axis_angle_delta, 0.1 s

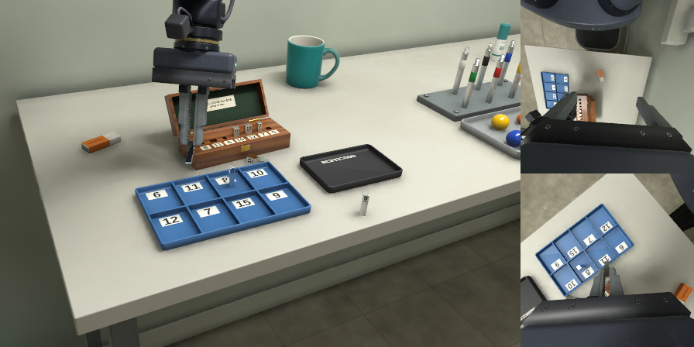R 481 -59 72, -20 -31 -93, -83 55 -1, 8. L 357 125 305, 0 0 -100, 0 100 0, 110. Camera 253 -670 416, 42 74 -53, 89 -46 5

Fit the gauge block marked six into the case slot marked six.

right position: 2.0 0.9 0.4; rotation: 0.57 -0.48 -0.67 18.6; gripper: 0.0
left position: 0.0 0.0 0.0
